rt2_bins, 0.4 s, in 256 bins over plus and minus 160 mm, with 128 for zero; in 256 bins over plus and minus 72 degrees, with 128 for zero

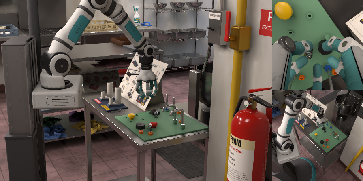R 506 273 127, 4 2 -100, 95 32 4, 38, tips 0 -27 147, 26 -8 147, 16 21 147, -16 21 147, -26 -8 147. Base. Camera 297 -1760 756, 7 96 -28, 100 -7 0

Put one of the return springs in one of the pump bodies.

0 160 100 107 127 132 127 194 128 128 128 128 128 128 128 128 128 128 128 128 128 128 128 128 128 128
